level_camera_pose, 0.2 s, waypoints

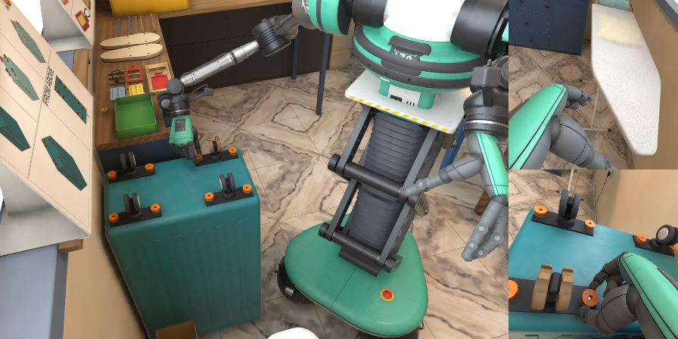R -193 837 964, 25 97 0, -6 2 -100, 15, tips 16 25 124, 16 67 125, 7 43 68, -10 40 60, -22 40 54. L 260 458 381, -67 70 -23, -51 -21 84, 96, tips 15 12 123, 21 -106 124, 4 -106 125, -13 -107 122, -28 -104 102. Base. Camera 1568, -1 68 73, 100 2 0
R452709491525597500494502400015t500500500i500500500m500500500r500500500l500500500 L565615345433570477449479584096t500500500i500500500m500500500r500500500l500500500 B500500500

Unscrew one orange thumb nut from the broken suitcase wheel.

R452709491522597489453500412014t499502501i499499501m499500506r500500506l501499505
